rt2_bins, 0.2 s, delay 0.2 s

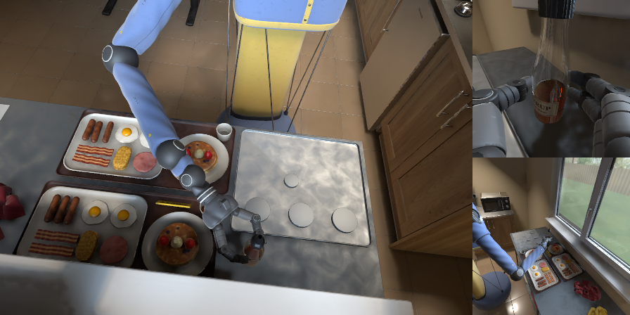R 908 -128 80, 70 67 -25, 69 -72 0, 52, tips 0 -38 176, 15 36 178, -15 36 178. Base. Camera 1116 -227 938, -51 6 -86, -1 100 7

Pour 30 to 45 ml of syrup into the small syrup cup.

0 126 127 153 126 128 129 193 128 128 128 128 128 128 128 128 128 128 128 128
